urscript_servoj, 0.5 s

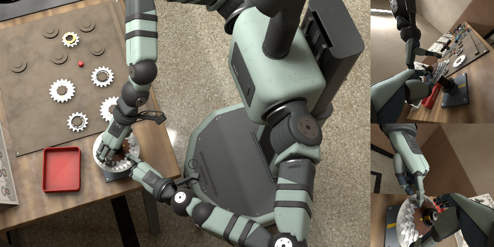R joints 123 10 66 104 48 6 -33, 494 43 972, 5 -7 -100, 80 60 0, 81, tips 13 -16 100, 17 94 102, 3 95 102, -10 95 99. L joints 116 65 43 126 -1 1 -95, 463 118 938, 27 -40 -88, -49 73 -48, 0, tips 27 -65 79, 24 -93 102, 4 -34 54, -8 -32 49. Torso joints 697. Base. Camera 509 588 2453, -13 -35 -93, -95 32 1
servoj([2.1536, 0.1824, 1.1462, 1.8164, 0.8411, 0.1026, -0.5705]) # right
rq_move(0) # right
set_thumb([0.013, -0.016, 0.100]) # right
set_index([0.017, 0.094, 0.102]) # right
set_middle([0.003, 0.095, 0.102]) # right
set_ring([-0.010, 0.095, 0.099]) # right
servoj([2.0183, 1.1381, 0.7573, 2.1906, -0.0135, 0.0131, -1.6536]) # left
rq_move(255) # left
set_thumb([0.027, -0.065, 0.079]) # left
set_index([0.024, -0.093, 0.102]) # left
set_middle([0.004, -0.034, 0.054]) # left
set_ring([-0.008, -0.032, 0.049]) # left
set_torso([0.697])
set_base([0.000, 0.000, 0.0000])

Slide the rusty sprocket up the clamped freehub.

servoj([2.1472, 0.1792, 1.1420, 1.8174, 0.8366, 0.1109, -0.5695]) # right
set_thumb([0.013, -0.011, 0.103]) # right
set_index([0.017, 0.089, 0.105]) # right
set_middle([0.003, 0.090, 0.105]) # right
set_ring([-0.010, 0.090, 0.102]) # right
servoj([2.0180, 1.1349, 0.7567, 2.1891, -0.0099, 0.0143, -1.6526]) # left
set_thumb([0.028, -0.066, 0.080]) # left
set_index([0.023, -0.088, 0.103]) # left
set_ring([-0.008, -0.032, 0.050]) # left
